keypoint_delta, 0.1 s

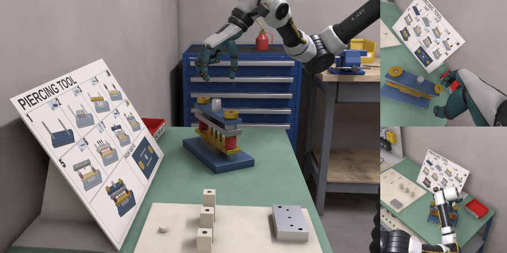R 74 196 1035, 0 100 0, -98 0 -21, 56, tips 15 11 124, 24 81 126, 6 83 125, -10 40 66, -21 39 60. Base. Camera 1263, -1 31 95, 100 2 0

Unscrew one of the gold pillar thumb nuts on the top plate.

R484509500495500490501499513t500499500i500499500m501500500r500500500l500500500 B500500500
